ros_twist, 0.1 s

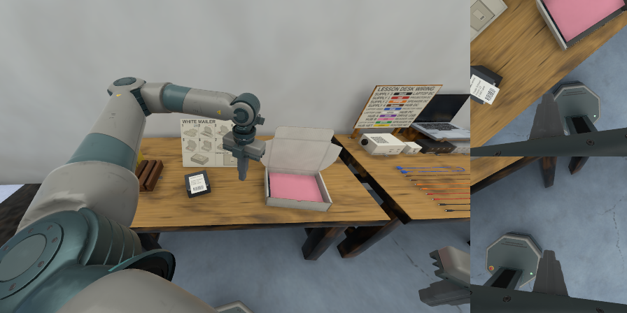R 426 -298 218, 0 0 -100, 1 -100 0, 0. L 474 236 276, 0 0 -100, 3 -100 0, 0. Base. Head 33 40. Camera 127 46 707, 64 41 -65, 54 -84 0

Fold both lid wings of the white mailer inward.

right_twist: {linear: {x: -0.001, y: 0.003, z: 0.001}, angular: {x: 0.00, y: 0.00, z: 0.00}}
right_gripper: {position: 0.000}
left_twist: {linear: {x: 0.000, y: 0.000, z: 0.000}, angular: {x: 0.00, y: 0.00, z: 0.00}}
left_gripper: {position: 0.000}
cmd_vel: {linear: {x: 0.000, y: 0.000}, angular: {z: 0.00}}
head: {pan: 0.00, tilt: 0.00}
